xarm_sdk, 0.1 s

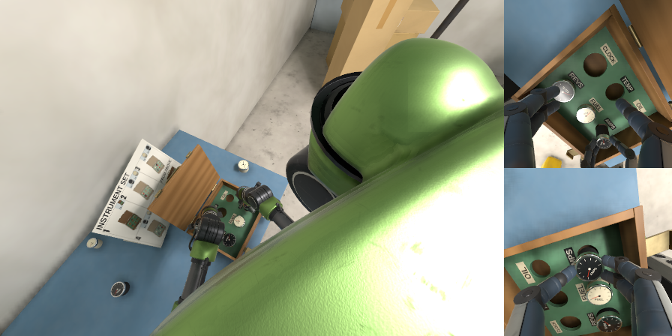R 302 -224 90, 0 0 -100, -99 -13 0, 33, tips 0 -24 144, 12 27 147, -12 24 146. L 312 -57 150, 0 0 -100, 91 -41 0, 81, tips 0 50 146, 12 -48 147, -12 -48 146. Base. Head -43 62. Camera 78 -45 1003, 34 -32 -88, -69 -73 0
right.set_servo_cartesian([302.5, -223.7, 89.5, 179.9, 0.0, -82.3])
right.set_gripper_position(222)
right.move_thumb(0.0, -24.5, 144.2)
right.move_index(11.5, 26.6, 146.7)
right.move_middle(-11.5, 24.4, 146.2)
left.set_servo_cartesian([312.2, -56.7, 149.6, -180.0, 0.1, 66.0])
left.set_gripper_position(544)
left.move_thumb(0.0, 49.5, 145.5)
left.move_index(11.5, -48.2, 146.5)
left.move_middle(-11.5, -48.3, 146.2)
base.move(0.0, 0.0, 0.0)
head.move(-43.3, 62.1)

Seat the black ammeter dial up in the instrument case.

right.set_servo_cartesian([303.0, -224.0, 73.1, 179.9, 0.0, -82.3])
right.set_gripper_position(124)
right.move_thumb(0.0, -1.5, 136.3)
right.move_index(11.5, 2.9, 137.9)
right.move_middle(-11.5, 4.6, 139.3)
left.set_servo_cartesian([312.1, -56.8, 149.7, -179.9, 0.1, 66.0])
left.set_gripper_position(543)
left.move_thumb(0.0, 49.3, 145.5)
left.move_index(11.5, -48.4, 146.5)
left.move_middle(-11.5, -48.4, 146.1)
